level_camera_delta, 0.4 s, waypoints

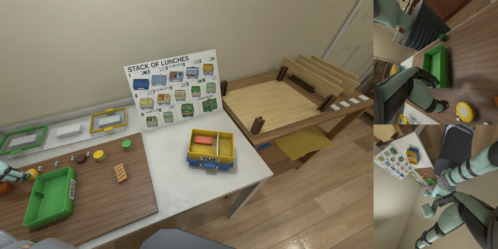R 458 -60 -126, -69 -41 59, -58 80 -12, 81, tips 13 -10 103, 18 89 104, 3 90 105. L -578 474 218, -6 96 27, -91 -16 38, 40, tips 13 -13 105, 20 -66 106, 6 -66 105. Base. Head 16 42. Camera 570, -2 75 66, 100 3 0

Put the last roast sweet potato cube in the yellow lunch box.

R500500501500500500500 L400525480476474508501t500499500i500500500m500500500 B500500500
